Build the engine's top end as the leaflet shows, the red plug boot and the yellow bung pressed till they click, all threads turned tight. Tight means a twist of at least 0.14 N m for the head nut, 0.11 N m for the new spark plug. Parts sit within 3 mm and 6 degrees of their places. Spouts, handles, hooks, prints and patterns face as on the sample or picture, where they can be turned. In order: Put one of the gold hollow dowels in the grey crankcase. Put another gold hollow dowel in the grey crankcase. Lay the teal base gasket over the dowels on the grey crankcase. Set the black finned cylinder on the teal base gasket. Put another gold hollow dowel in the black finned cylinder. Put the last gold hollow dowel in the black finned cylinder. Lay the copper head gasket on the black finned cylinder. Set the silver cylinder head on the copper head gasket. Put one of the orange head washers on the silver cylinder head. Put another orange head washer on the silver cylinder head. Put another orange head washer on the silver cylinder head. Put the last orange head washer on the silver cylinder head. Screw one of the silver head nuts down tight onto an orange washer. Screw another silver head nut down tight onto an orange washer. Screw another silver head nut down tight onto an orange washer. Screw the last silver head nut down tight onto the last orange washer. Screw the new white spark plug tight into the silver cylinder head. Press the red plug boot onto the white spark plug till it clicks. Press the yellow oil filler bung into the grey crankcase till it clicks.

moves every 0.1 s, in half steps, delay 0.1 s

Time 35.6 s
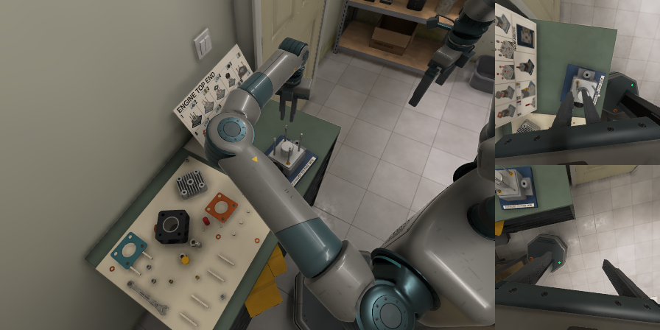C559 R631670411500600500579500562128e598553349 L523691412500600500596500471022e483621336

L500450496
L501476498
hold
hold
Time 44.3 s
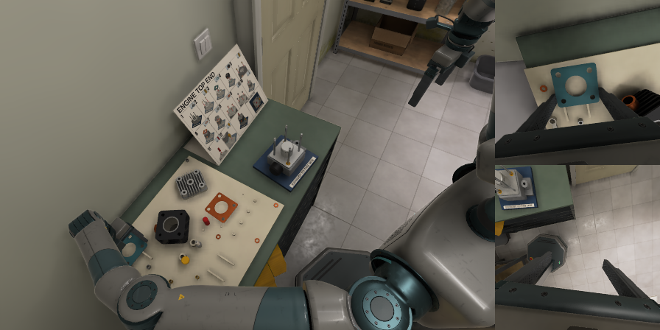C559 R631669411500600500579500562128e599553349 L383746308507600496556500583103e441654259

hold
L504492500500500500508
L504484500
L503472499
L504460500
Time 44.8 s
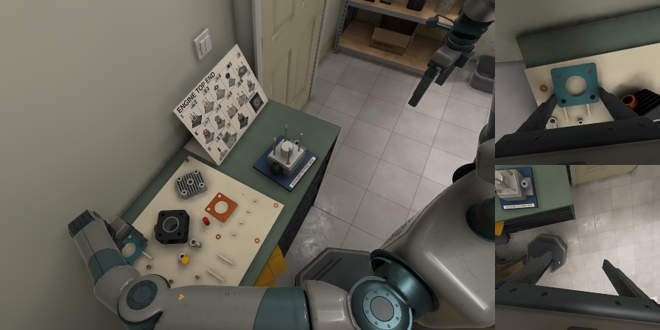C559 R631669411500600500579500562128e599553349 L383744308507600496556499583104e441653259

L507442503
L514428513
L532420536
L552420561500502500500
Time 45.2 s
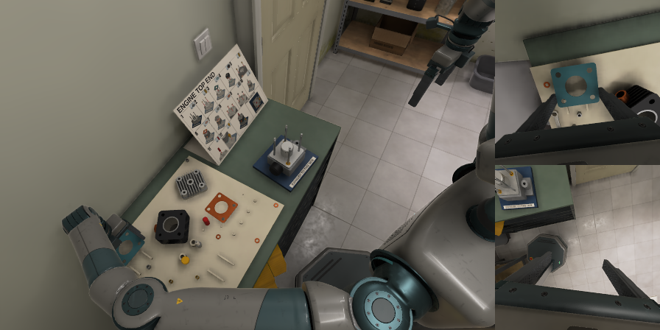C559 R631669411500600500579500562128e599553349 L383737309507600496556500583104e441649257

L567426581
L573432590
L578438595502502501500
L580442595
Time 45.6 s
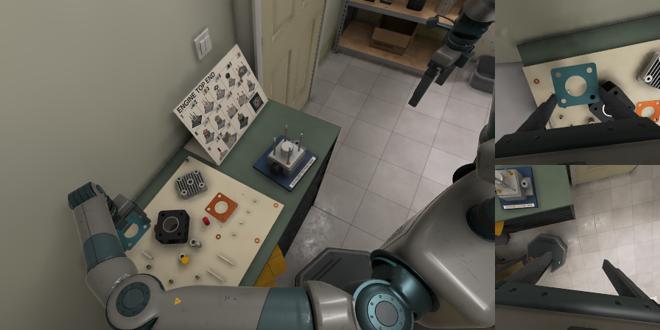C559 R631669411500600500579500562128e599553349 L394723323506600496556500583104e442641260

L585446593502502501500
L591450590502502501500
L597454586
L604458580502504501500e508468545
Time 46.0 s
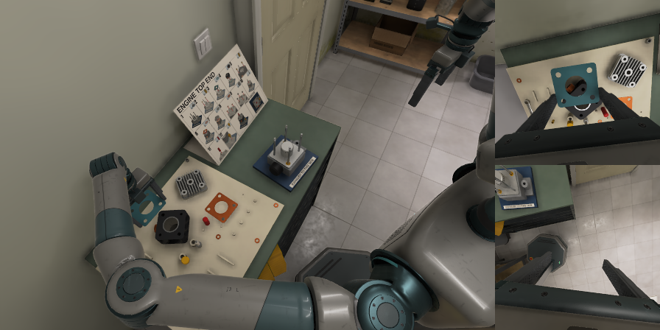C559 R631669411500600500579500562128e599553349 L407715338505600497557500582104e442637265

L608462576e510472542
L613466571e511472544
L617470566502502501500
L619472563
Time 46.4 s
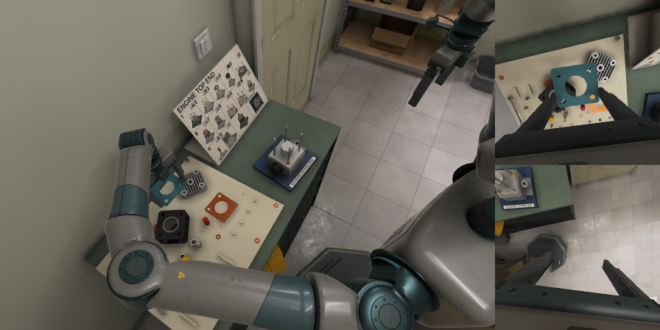C559 R631669411500600500579500562128e599553349 L428707353504600497559500581104e444631273

L622474560502502501500
L623474558
L625478554502504501500
L626480553e522474563
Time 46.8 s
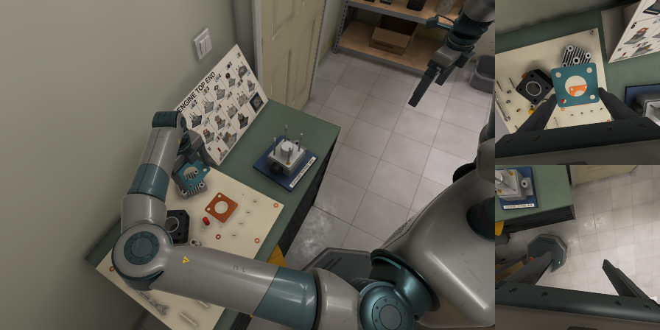C559 R631669411500600500579500562128e599553349 L446704363503600498559500580104e446628279

L626482551e525476566
L627482549500502500500
L628482547502502501500
L628482547
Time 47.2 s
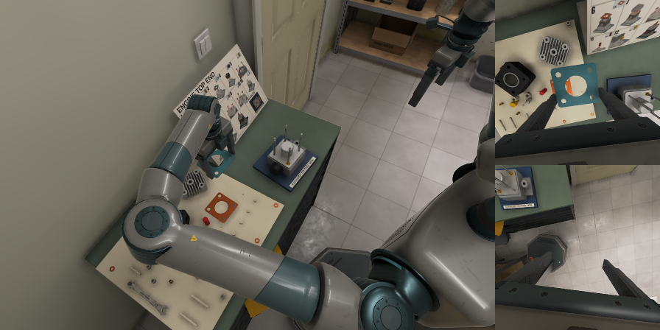C559 R631669411500600500579500562128e598553349 L470701373503600498561500579104e451623293

L625482548502502501500
L625484548
L625484548502504501500e552478585
L628484547
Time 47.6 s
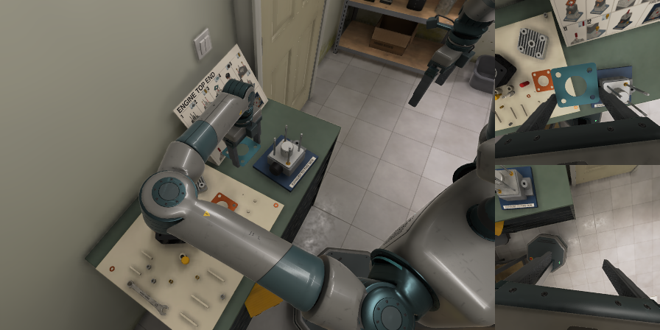C559 R631669411500600500579500562128e598553349 L492698381502600499562500579104e459619307

L624484545
L621486544502502501500
L613492542
L603498538502502501500
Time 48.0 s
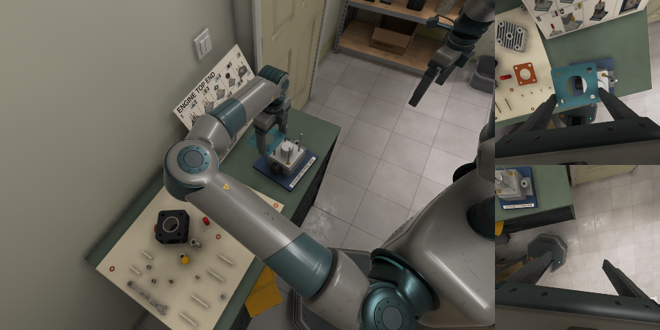C559 R631670411500600500579500562128e598553349 L511696389501600499563500578104e466616317

L583510531
L559520520
L533528510
L514528502
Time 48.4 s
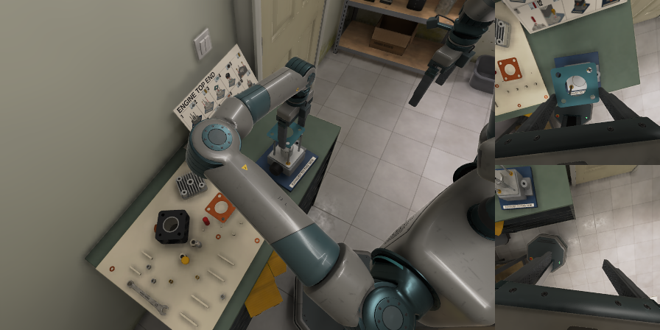C559 R631670411500600500579500562128e598553349 L527697395500600500564500577104e476616328

L503520497
hold
hold
hold
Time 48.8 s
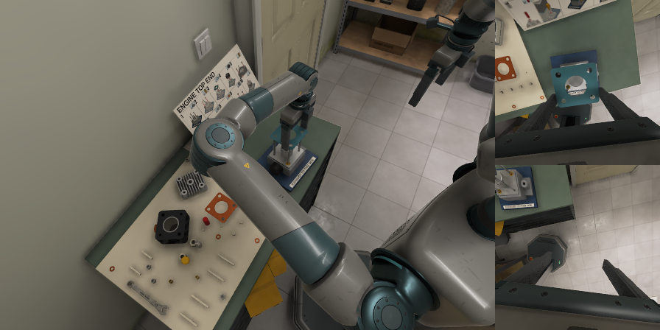C559 R631670411500600500579500562128e599553349 L528701395501600500564500577104e476619330

hold
hold
L499498497
L497498497
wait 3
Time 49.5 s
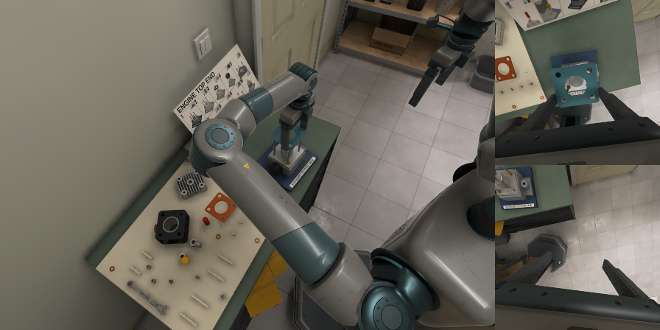C559 R631670411500600500579500562128e599553349 L528701395501600500564500577104e476619329

L501506498
L502512496500502500500
L502516496
L502516496
L501518498
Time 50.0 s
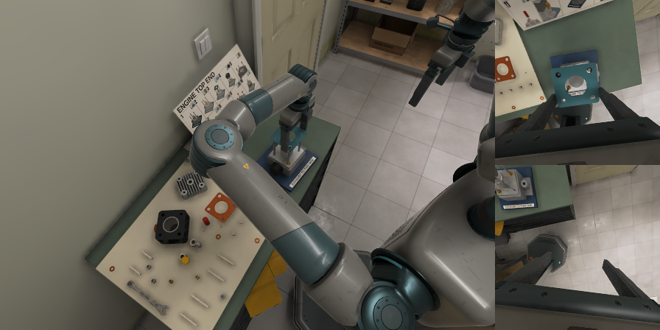C559 R631670411500600500579500562128e599553349 L528703395501600500564500577104e476620330

L501522498
L501534498
L502548496
L502560496e501530512
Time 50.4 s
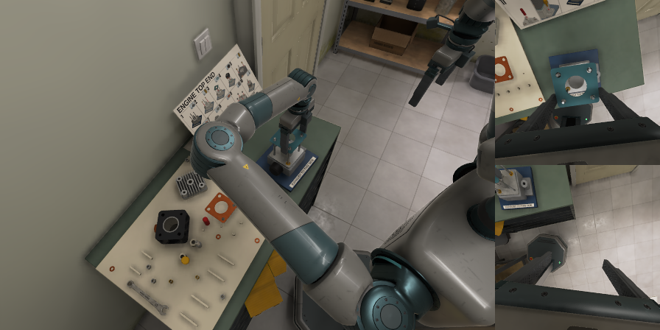C559 R631670411500600500579500562128e599553349 L528707395501600500564500577104e476622330

L501566498
L499566497
L499564497
L499556497
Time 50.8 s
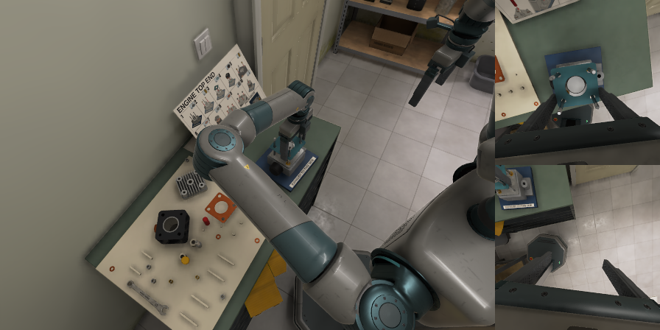C559 R631670411500600500579500562128e599553349 L528718395501600500564500577104e476628332

L501546498
L501528498
hold
hold
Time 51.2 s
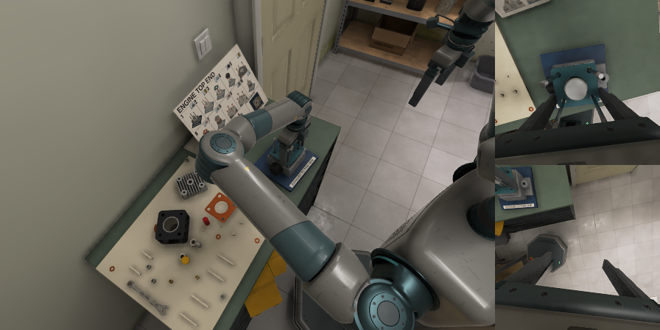C559 R631670411500600500579500562128e599553349 L528727395501600500564500577104e476633334

hold
L501500498
L501504498
L501508498
L501508498
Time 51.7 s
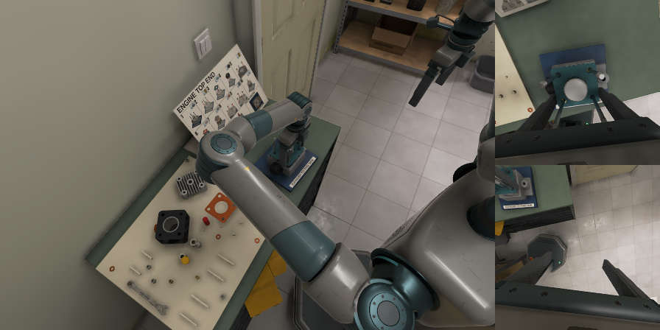C559 R631670411500600500579500562128e599553349 L528728395501600500564500577104e476634334

L501508498
L502506496
L502504496
hold
